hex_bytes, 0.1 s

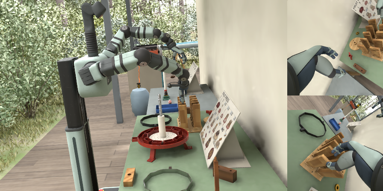R 188 483 1725, 1 100 0, 6 0 100, 30, tips 13 18 105, 20 61 105, 5 61 105, -8 33 56. L 224 300 2071, -1 100 0, -90 -1 44, 48, tips 12 -9 104, 20 -69 105, 5 -70 105, -8 -34 55. Base. Camera 686, -2 24 97, 99 10 0

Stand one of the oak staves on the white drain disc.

7FF7ED8048008008009FD8008008008008008008008008008008008008147FC801800800800653800800800800800800800800800800800800800800800
